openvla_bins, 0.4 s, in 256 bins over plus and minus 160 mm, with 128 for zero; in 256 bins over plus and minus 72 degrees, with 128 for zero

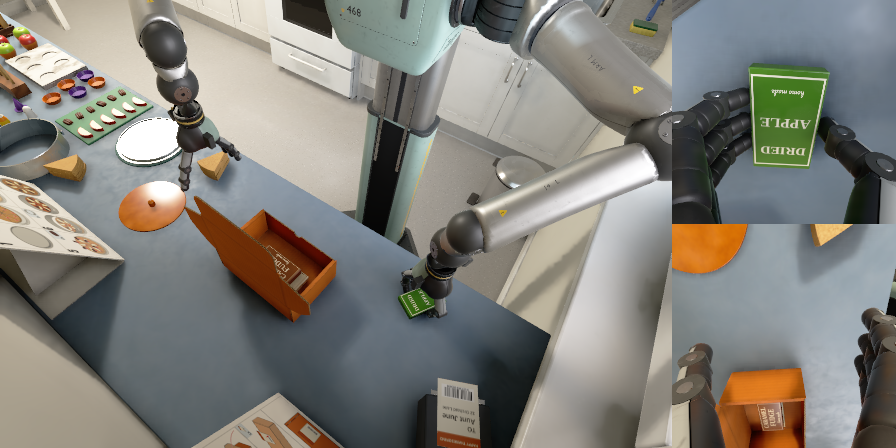R -318 -141 900, -3 57 82, 62 -63 46, 126, tips 0 -76 145, 23 73 147, 0 74 146, -23 74 146. L 206 176 858, -3 58 82, 39 76 -52, 56, tips 0 38 145, 23 -36 147, 0 -36 147, -23 -35 147. Base. Camera 1672, 3 -58 -81

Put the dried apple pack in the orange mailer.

128 128 128 128 128 128 255 128 128 128 128 128 128 128 128 128 128 128 128 128 123 121 128 128 128 76 128 115 125 128 135 126 128 135 126 128 134 127 128 128 128
